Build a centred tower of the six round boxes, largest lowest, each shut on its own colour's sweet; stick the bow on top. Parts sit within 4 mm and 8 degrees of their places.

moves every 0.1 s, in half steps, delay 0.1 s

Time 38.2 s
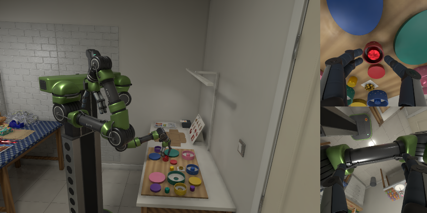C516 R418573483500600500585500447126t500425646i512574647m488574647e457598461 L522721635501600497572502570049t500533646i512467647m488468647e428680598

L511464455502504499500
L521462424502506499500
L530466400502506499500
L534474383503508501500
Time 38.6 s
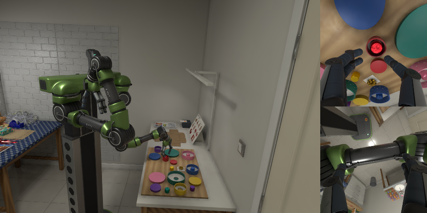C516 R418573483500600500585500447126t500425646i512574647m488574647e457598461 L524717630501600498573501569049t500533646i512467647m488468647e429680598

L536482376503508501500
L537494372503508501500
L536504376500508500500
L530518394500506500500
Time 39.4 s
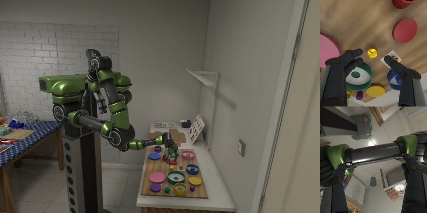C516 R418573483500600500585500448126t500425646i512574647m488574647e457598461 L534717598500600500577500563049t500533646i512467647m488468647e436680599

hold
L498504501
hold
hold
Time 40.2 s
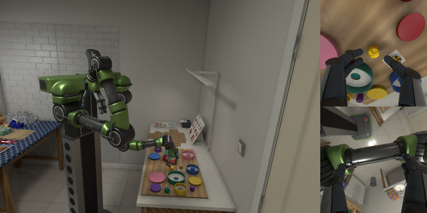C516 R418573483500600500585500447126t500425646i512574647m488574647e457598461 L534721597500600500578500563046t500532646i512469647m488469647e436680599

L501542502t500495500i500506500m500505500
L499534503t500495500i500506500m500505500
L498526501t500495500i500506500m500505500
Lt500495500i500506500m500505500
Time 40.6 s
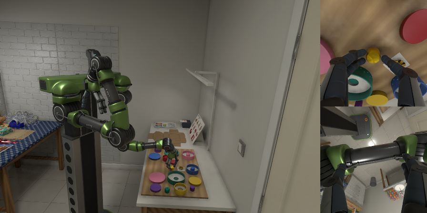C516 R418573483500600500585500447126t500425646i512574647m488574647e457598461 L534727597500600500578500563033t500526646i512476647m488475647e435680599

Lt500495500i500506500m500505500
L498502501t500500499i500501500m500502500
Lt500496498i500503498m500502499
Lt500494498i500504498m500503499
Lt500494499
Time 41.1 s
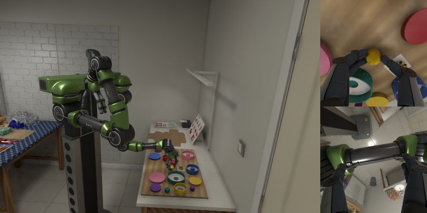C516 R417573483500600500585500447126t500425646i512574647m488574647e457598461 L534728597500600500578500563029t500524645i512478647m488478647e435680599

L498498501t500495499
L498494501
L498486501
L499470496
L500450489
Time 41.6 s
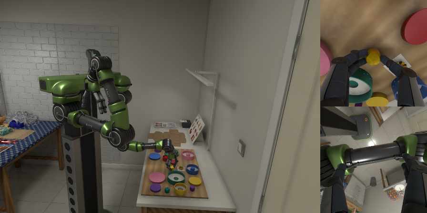C516 R418573483500600500585500447126t500425646i512574647m488574647e457598461 L534728597500600500578500563028t500523645i512478647m488478647e435680599

L505428466
L510416439
L517416400
L523426368
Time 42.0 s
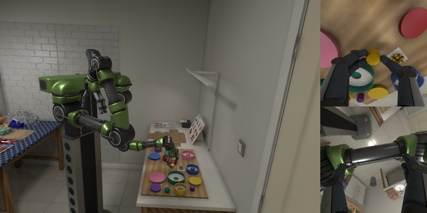C516 R418573483500600500585500447126t500425646i512574647m488574647e457598461 L535719593500600500578500563028t500523645i512478647m488478647e437680598

L526444342
L528462330
L530480323
L530496323498500501500
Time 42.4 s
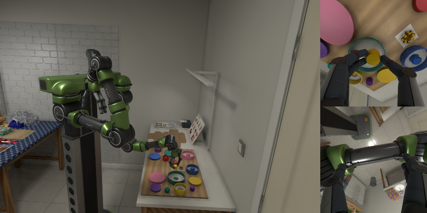C516 R418573483500600500585500447126t500425646i512574647m488574647e457598461 L539710572501600500578499563028t500523645i512478647m488478647e448678593

L527510333
L523520351
L518530381498500501500
L513538412
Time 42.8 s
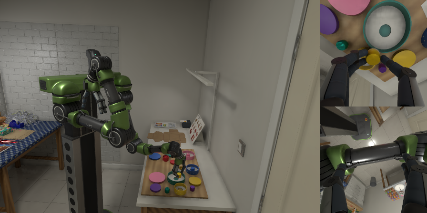C516 R418573483500600500585500448126t500425646i512574647m488574647e457598461 L543711546500600500578500563028t500523645i512478647m488478647e459674581

L506538447
L503532473
L499520492
hold
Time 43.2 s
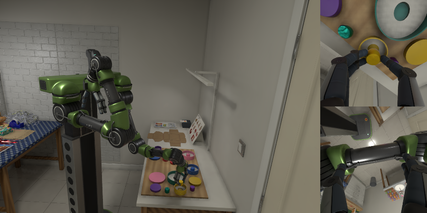C516 R418573483500600500585500448126t500425646i512574647m488574647e457598461 L545716535500600500578500563028t500523645i512478647m488478647e463671576

hold
hold
hold
L501512502497500499500
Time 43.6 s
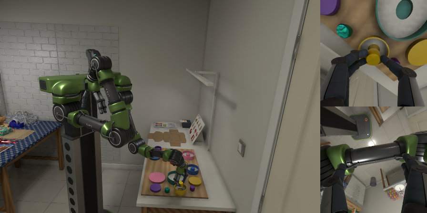C516 R417573483500600500585500447126t500425646i512574647m488574647e457598461 L545718535500600500578500563028t500523645i512478647m488478647e463671576

L501526502
L501536502
L498538501
L498532501
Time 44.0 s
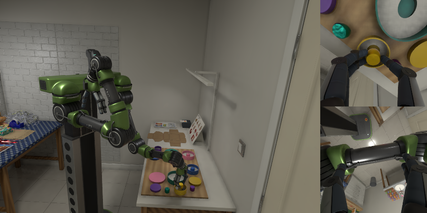C516 R417573483500600500585500447126t500425646i512574647m488574647e457598461 L546721535500600499578501563028t500523645i512478647m488478647e463672576

L498524501
L498514501
hold
hold
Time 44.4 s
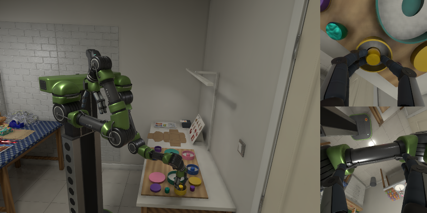C516 R418573483500600500585500447126t500425646i512574647m488574647e457598461 L546725535500600499578501563028t500523645i512478647m488478647e462672576

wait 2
Lt500498500i500502500m500502500
Lt500500501i500501500m500501500
Lt500502500i500499500m500498500
Lt500503500i500497500m500497500
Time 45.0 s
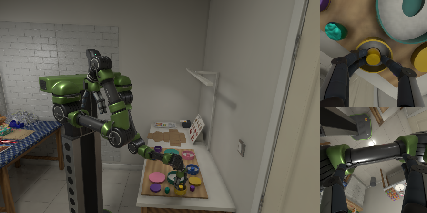C516 R417573483500600500585500447126t500425646i512574647m488574647e457598461 L546725535500600499578501563030t500524646i512478647m488477647e462672576

Lt500502499m500497500
Li500497500m500497500
Lm500498500
hold
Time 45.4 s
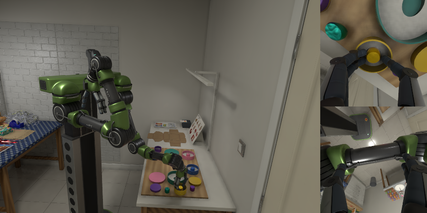C516 R417573483500600500585500447126t500425646i512574647m488574647e457598461 L546725535500600499578501563034t500526645i512475647m488475647e462672576

L498498501i500498500
hold
L498492501
L498486501i500498500
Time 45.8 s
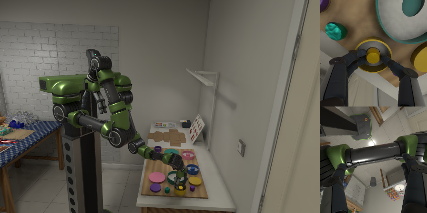C516 R417573483500600500585500447126t500425646i512574647m488574647e457598461 L546725535500600499578501563035t500526645i512475647m488474647e462672576

L489472500
L473458497i500500499
L451448494i500501500
L428450490
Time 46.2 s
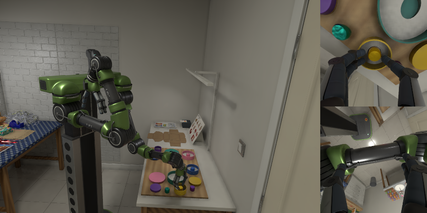C516 R418573483500600500585500447126t500425646i512574647m488574647e457598461 L544721534500600498578501563036t500527645i512474646m488474647e462672577

L412458487503500501500
L401472485
L405490485
L419514489
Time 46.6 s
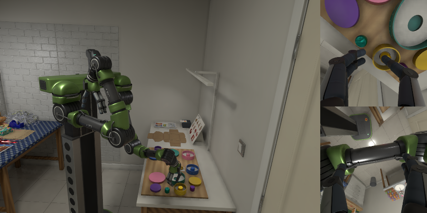C516 R417573483500600500585500447126t500425646i512574647m488574647e457598461 L531715532500600499578500563036t500527645i512474647m488474647e455675579

L440528494
L464532496
L482526498
hold
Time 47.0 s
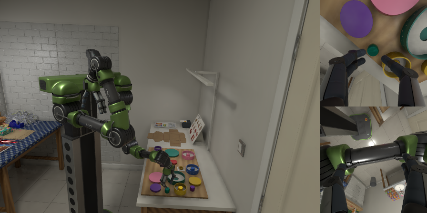C516 R417573483500600500585500447126t500425646i512574647m488574647e457598461 L523718531500600500578500563036t500527645i512474647m488474647e449676581

hold
hold
hold
hold
L499516503t500504501i500497500m500497500
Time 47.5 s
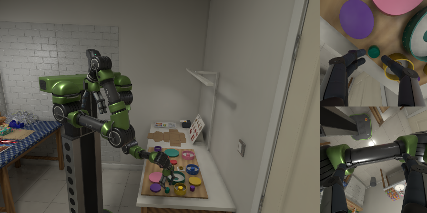C516 R417573483500600500585500447126t500425646i512574647m488574647e457598461 L522720531500600500578500563036t500527645i512474647m488474647e449677582

L499534503
L499544504t500503500
L499544503
L501532502
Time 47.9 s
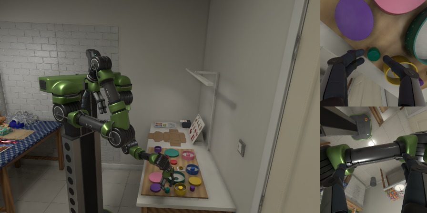C516 R417573483500600500585500447126t500425646i512574647m488574647e457598461 L522725531500600500578500563042t500530646i512471647m488471647e448677582

L500520500
L498510501
L498504501
hold
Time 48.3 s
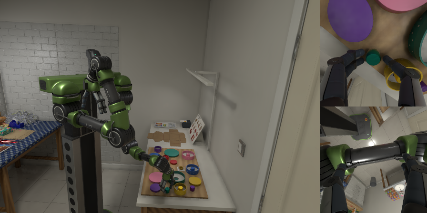C516 R417573483500600500585500447126t500425646i512574647m488574647e457598461 L522728531500600500578500563042t500530645i512471647m488471647e448677582

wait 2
Lt500495500i500505500m500506500
hold
Li500505500m500506500
Lt500495501i500506500m500506500
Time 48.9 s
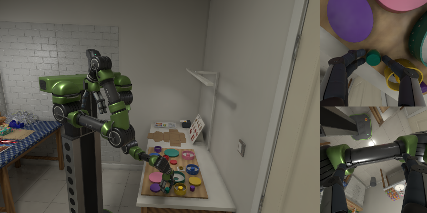C516 R417573483500600500585500447126t500425646i512574647m488574647e457598461 L522729531500600500578500563036t500527645i512474647m488474647e448677582

Lt500496500i500505500m500506500
Lt500498500i500505500m500503500
Lt500498499i500502499m500503499
Lt500494498i500503499m500505498
hold
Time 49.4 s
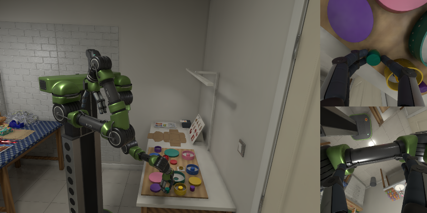C516 R417573483500600500585500447126t500425646i512574647m488574647e457598461 L522729531500600500578500563029t500525646i512479647m488478647e448677582

hold
Li500503499
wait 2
L498494501
L499486503
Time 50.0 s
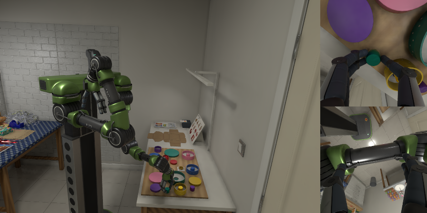C516 R417573483500600500585500447126t500425646i512574647m488574647e457598461 L522729531500600500578500563028t500524645i512479647m488478647e448677582

L503470509
L510456522502500499500
L523442547
L537434574
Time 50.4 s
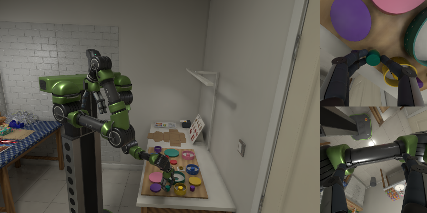C516 R417573483500600500585500447126t500425646i512574647m488574647e457598461 L523724533500600500578500563028t500524645i512479647m488478647e448677583

L553434604
L562442624
L567456633
L564474630502500499500
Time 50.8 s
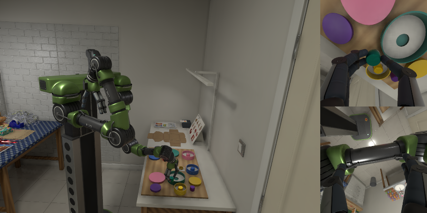C516 R417573483500600500585500447126t500425646i512574647m488574647e457598461 L531715547500600500578500563028t500524645i512479647m488478647e449677586

L554496608
L540516581
L523526551
L511526526502500499500
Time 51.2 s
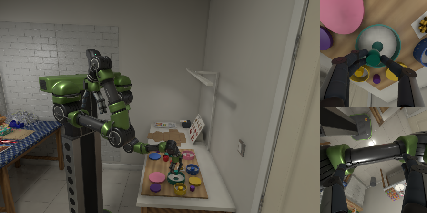C516 R418573483500600500585500447126t500425646i512574647m488574647e457598461 L539715563500600500578500563028t500524645i512479647m488478647e450678590

L504518511
hold
hold
hold
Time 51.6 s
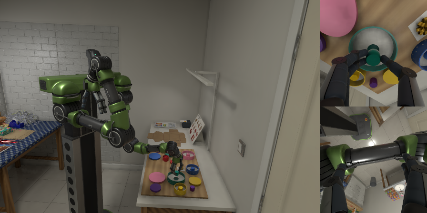C516 R418573483500600500585500447126t500425646i512574647m488574647e457598461 L540718566500600501578500563028t500524645i512479647m488478647e450678591

hold
L498516501
L498534501
L498546501
L498550501
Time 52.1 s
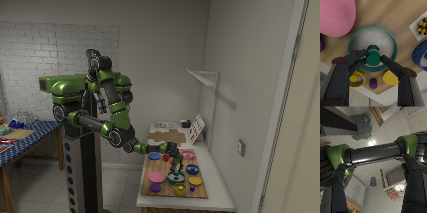C516 R418573483500600500585500447126t500425646i512574647m488574647e457598461 L540719566500600501578499563028t500524645i512479647m488478647e450678591

L498542501
L496530501
L496518501
hold
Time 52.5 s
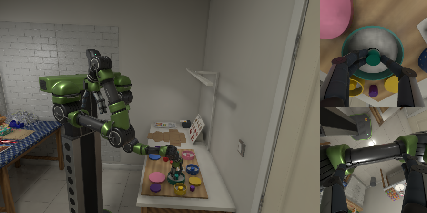C516 R418573483500600500585500447126t500425646i512574647m488574647e457598461 L540726566500600501578499563028t500524645i512479647m488478647e449678591

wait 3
Lt500498499i500502499m500502499
Lt500501500i500501500m500501500
Lt500502500i500498500m500499500
Lt500503500i500497500m500497500
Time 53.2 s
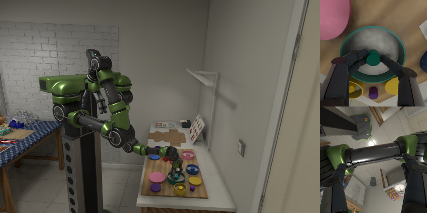C516 R418573483500600500585500447126t500425646i512574647m488574647e457598461 L540728566500600501578499563029t500525645i512479647m488478647e449678591

Lt500503500i500495500m500495500
Lt500507500i500491500m500491500
Li500491500m500491500
Lt500505500
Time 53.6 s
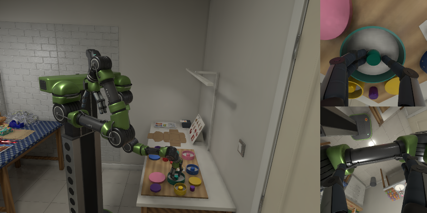C516 R418573483500600500585500447126t500425646i512574647m488574647e457598461 L540728566500600501578499563038t500529645i512474647m488473647e449678591

Lm500497500
hold
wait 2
L498492501
L498486501
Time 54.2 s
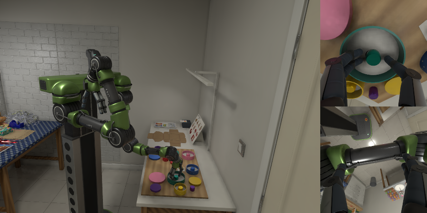C516 R418573483500600500585500447126t500425646i512574647m488574647e457598461 L540728566500600501578499563049t500533645i512467647m488467647e449678591

L499468498500498500500
L503446497500492500500
L514428484500482500500
L531422468500474500500
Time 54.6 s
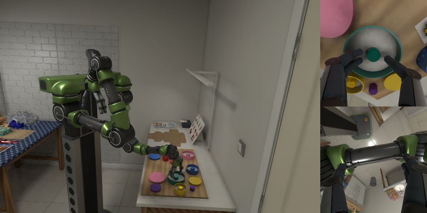C516 R418573483500600500585500447126t500425646i512574647m488574647e457598461 L540724565500600501577499564049t500533645i512467647m488467647e449678591

L549428448500466500500
L565444434500462500500
L575464424498460501500
L579480418498460501500
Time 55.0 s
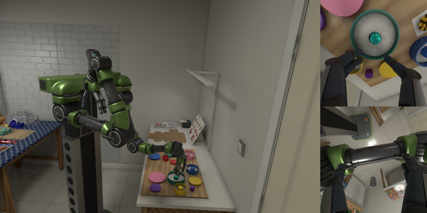C516 R418573483500600500585500447126t500425646i512574647m488574647e457598461 L548713558500600501564499576049t500533645i512467647m488467647e460675585

L581498418497460499500
L581512418499460498500
L571526425499464498500
L557538439499470498500
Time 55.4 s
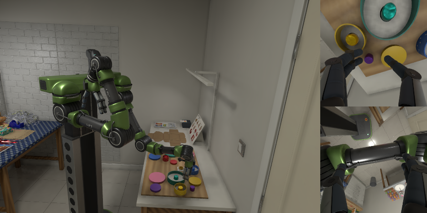C516 R418573483500600500585500447126t500425646i512574647m488574647e457598461 L561713545500600500547500588049t500533645i512467647m488467647e476665574

L538542459499478498500
L520538478
L507526491
hold
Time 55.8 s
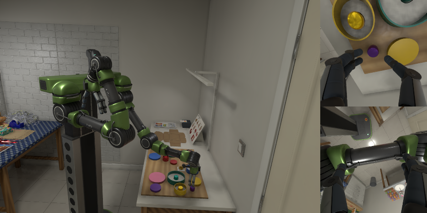C516 R418573483500600500585500448126t500425646i512574647m488574647e457598461 L567719538500600500537500593049t500533645i512467647m488467647e486656567

L498506501
hold
hold
hold
hold
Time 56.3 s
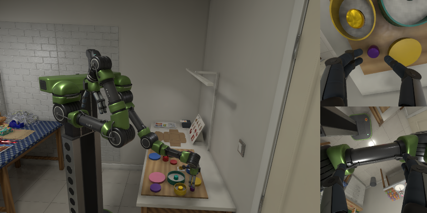C516 R417573483500600500585500447126t500425646i512574647m488574647e457598461 L567720538500600500536500593049t500533645i512467647m488467647e486655566

hold
hold
L496498501
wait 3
L497514503t500495500i500505500m500506500
L497532503
L497542503t500495500i500505500m500506500
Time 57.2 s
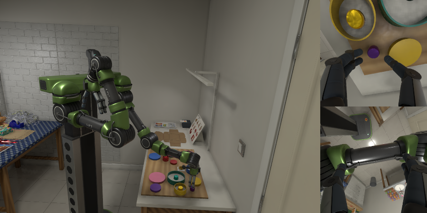C516 R418573483500600500585500447126t500425646i512574647m488574647e457598461 L567721538500600500536500593048t500533645i512468647m488468647e486655566

L498542501t500495500i500505500m500506500
L498530501t500495500i500505500m500506500
L498520501t500495500i500505500m500506500
Lt500495500i500505500m500506500
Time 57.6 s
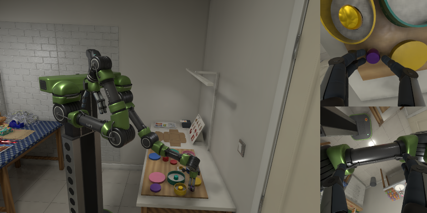C516 R418573483500600500585500447126t500425646i512574647m488574647e457598461 L567727538500600500536500593034t500526645i512474647m488476647e487654566

Lt500499500i500505500m500501499
Lt500501500i500505500
Lt500498500i500501500m500503499
Lt500494498i500502499m500506499
